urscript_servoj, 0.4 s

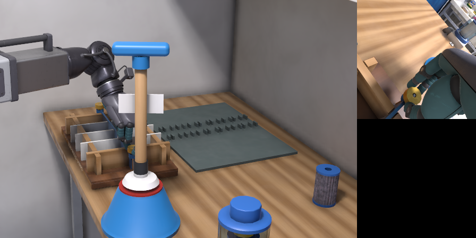R joints -24 89 112 -37 -87 91, 656 147 88, 3 1 -100, 42 -91 0, 19, tips 14 29 122, 25 62 123, 6 63 123, -8 28 66, -16 31 57. Torso joints 622. Base. Camera 330 -1124 683, 30 88 -37, 95 -32 2
servoj([-0.4149, 1.5469, 0.112, -0.6460, -1.5179, 1.5884])
rq_move(204)
set_thumb([0.014, 0.029, 0.122])
set_index([0.025, 0.062, 0.123])
set_middle([0.006, 0.063, 0.123])
set_ring([-0.008, 0.028, 0.066])
set_little([-0.016, 0.031, 0.057])
set_torso([0.622])
set_base([0.000, 0.000, 0.0000])

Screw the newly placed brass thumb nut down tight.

servoj([-0.4195, 1.5481, 0.124, -0.6502, -1.5855, 1.6791])
rq_move(200)
set_thumb([0.013, 0.028, 0.122])
set_index([0.024, 0.064, 0.123])
set_middle([0.006, 0.064, 0.123])
set_ring([-0.008, 0.028, 0.067])
set_base([0.000, 0.000, 0.0002])
